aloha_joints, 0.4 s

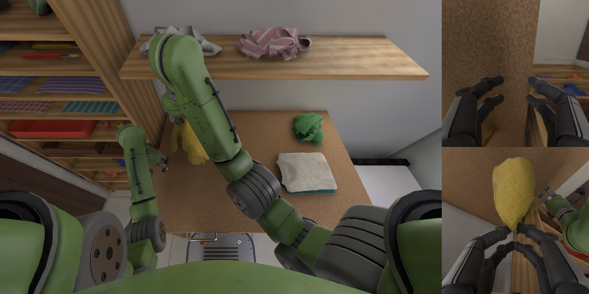R joints -42 6 88 46 109 155 26, 477 134 1139, 35 22 -91, -59 80 -4, 0, tips 18 -10 147, 18 6 147, -18 3 145, -18 -6 147. L joints 16 -25 59 81 59 -146 -47, 428 295 849, 5 0 -100, 0 100 0, 40, tips 18 28 147, 18 -28 147, -18 -28 147, -18 27 147. Torso joints 693. Base. Head 0 57. Camera 107 4 1525, 54 0 -84, 0 -100 0
[0.281, -0.441, 1.031, 1.415, 1.036, -2.546, -0.825, 0.32, 0.018, 0.028, 0.147, 0.018, -0.028, 0.147, -0.018, -0.028, 0.147, -0.018, 0.027, 0.147, -0.737, 0.107, 1.533, 0.805, 1.899, 2.708, 0.453, 0.00, 0.018, -0.010, 0.147, 0.018, 0.006, 0.147, -0.018, 0.003, 0.145, -0.018, -0.006, 0.147, 0.693, 0.000, 0.000, 0.000, -0.001, 1.000]

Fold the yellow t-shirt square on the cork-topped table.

[0.280, -0.451, 1.035, 1.424, 1.037, -2.548, -0.823, 0.32, 0.018, 0.028, 0.147, 0.018, -0.028, 0.147, -0.018, -0.028, 0.147, -0.018, 0.028, 0.147, -0.743, 0.096, 1.637, 0.732, 1.845, 2.762, 0.406, 0.00, 0.018, 0.018, 0.131, 0.018, -0.029, 0.123, -0.018, -0.029, 0.122, -0.018, 0.029, 0.121, 0.693, 0.000, 0.000, 0.000, -0.001, 1.000]
